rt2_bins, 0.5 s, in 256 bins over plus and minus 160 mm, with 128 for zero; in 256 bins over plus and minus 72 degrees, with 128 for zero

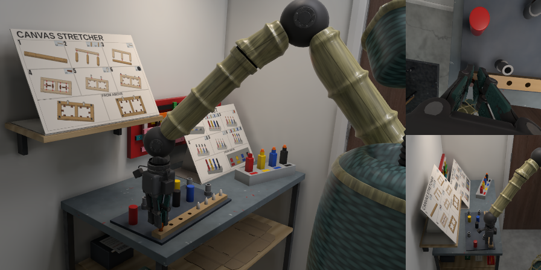R 634 138 856, 0 -1 -100, 6 -100 1, 11. Base. Camera -167 715 1368, 71 -65 -25, -66 -75 5

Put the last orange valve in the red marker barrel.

0 144 74 171 128 128 127 255 128 128 128
